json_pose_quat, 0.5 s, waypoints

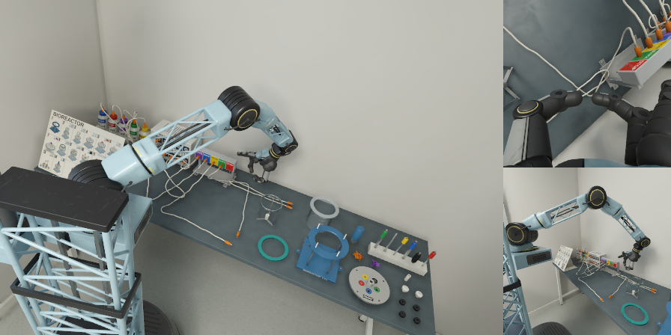R 699 -432 949, 5 43 -90, 72 61 33, 14, tips 0 -20 158, 30 124 157, 0 18 160, -30 124 157. Base. Camera -588 -432 2015, 78 1 -62, 15 -97 17
{"arm": {"position": [0.699, -0.432, 0.949], "rotation": [0.064, -0.390, -0.894, -0.211], "gripper": 0.014, "thumb": [0.000, -0.020, 0.158], "index": [0.030, 0.124, 0.157], "middle": [0.000, 0.018, 0.160], "ring": [-0.030, 0.124, 0.157]}, "base": [0.000, 0.000, 0.000]}

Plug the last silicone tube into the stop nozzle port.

{"arm": {"position": [0.687, -0.553, 0.946], "rotation": [0.015, -0.624, -0.778, -0.067], "gripper": 0.015}}
